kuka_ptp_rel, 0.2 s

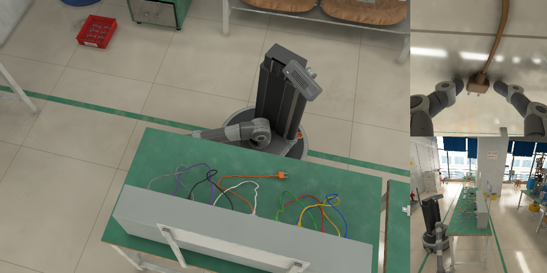R joints 49 98 2 19 -129 -69 19, 675 -504 24, 45 21 -86, -42 91 1, 47, tips 0 -36 176, 30 125 157, 0 34 178, -30 123 159. Torso joints 113. Base. Camera 1091 554 2471, -35 -35 -87, -64 77 -5

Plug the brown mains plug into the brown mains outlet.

PTP_REL {A1 0.11, A2 -0.45, A3 -0.02, A4 1.00, A5 0.03, A6 0.50, A7 -0.59}
GRIP(47.8)
